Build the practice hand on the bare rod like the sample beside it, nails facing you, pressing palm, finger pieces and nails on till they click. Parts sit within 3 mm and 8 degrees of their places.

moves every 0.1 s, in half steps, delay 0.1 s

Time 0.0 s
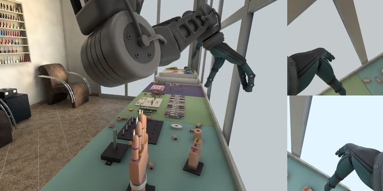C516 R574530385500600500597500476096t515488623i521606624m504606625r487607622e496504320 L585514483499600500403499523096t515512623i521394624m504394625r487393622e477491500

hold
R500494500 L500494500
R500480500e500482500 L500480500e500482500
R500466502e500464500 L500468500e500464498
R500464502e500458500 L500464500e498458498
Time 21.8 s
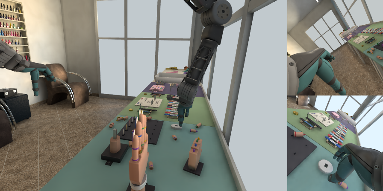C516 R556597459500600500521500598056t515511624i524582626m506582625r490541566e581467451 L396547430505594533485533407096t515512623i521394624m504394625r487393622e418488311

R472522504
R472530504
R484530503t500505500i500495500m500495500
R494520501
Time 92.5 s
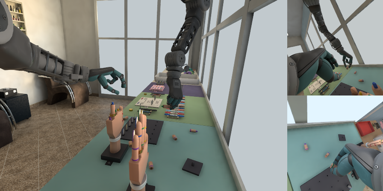C516 R534568441472590535521541411003t515533624i516560625m507544565r490541558e572446492 L482544420564575519441563449022t515472625i524434625m506434625r490460566e437491319

R394452442505526536500 L507496505500500498500
R398454444505526534500
R403458447505524534500
R422464459504520530500
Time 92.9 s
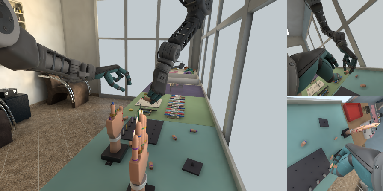C516 R511557429458579544493545411004t515533624i516560625m507545563r490542556e573453487 L486542422565574518442564449022t515472625i524434625m506434625r490460566e437492321

R442472469503516524500e495536475
R470486484503508514500
R491496496
R500500500500500500500
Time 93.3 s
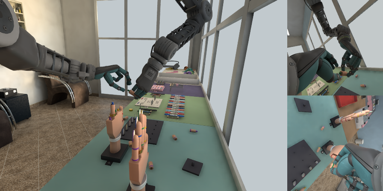C516 R498551422451570551474545414004t515533624i516560625m507545563r490542556e572461481 L486542422565574518442564449022t515472625i524434625m506434625r490460566e437492321

hold
R500500500
L506504499497504495500
L514510497494508491500
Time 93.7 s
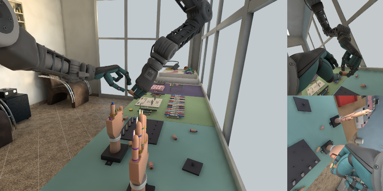C516 R498551422451570551474545414004t515533624i516560625m507545563r490542556e572461481 L486542422565574519442564449022t515472625i524434625m506434625r490460566e437492321

L520516498494508491500e484512520
L524520497496506493500t500494500i500505500m500505500e475512517
L514514499497504496500e482508512
L506506501t500499500i500505500m500505500
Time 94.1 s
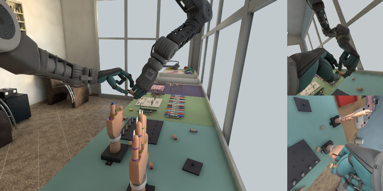C516 R498551422451570551474545414004t515533624i516560625m507545563r490542556e572461481 L490545422570570512444565449021t515471625i524435625m506435625r490460566e434495325

Rt501508498i501493498m500500499r500501500 Li500505500m500505500
Li500505500m500505500
Li500505500m500505500
Rt500505499i501496499m500500501r500500501 Li500505500m500499500
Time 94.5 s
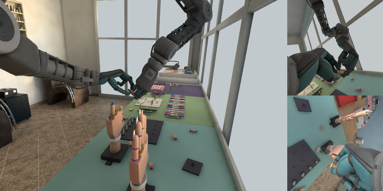C516 R498551422451570551474545414004t516533624i516560625m507545563r490543556e572461481 L491546422571570511444565449014t515471625i524442626m506441626r490460566e433495326

Rt500503499i500497499 Li500505500
Rt500501500i500499500m500500501 Lt500496499i500502500m500502499
Rt500499500i500501500m500500499r500500499 Lt500491498i499502499m500506498r500500499
R502498498t500497500i500503500m500500499r500500499 Lt501487497i499503498m500508498r500500497
